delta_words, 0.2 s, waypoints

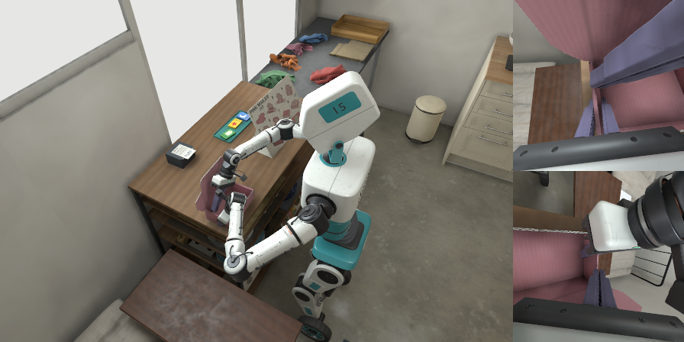R -246 1277 974, -36 82 -45, -47 -57 -67, 2. L -223 1353 947, -38 90 21, 48 0 88, 14. Base. Camera 2232, -3 73 68, 100 4 0

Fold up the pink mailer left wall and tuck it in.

R left 2 down 13 near 3 open 4 L right 1 down 1 away 1 tipaway 0 close 4 B500500500
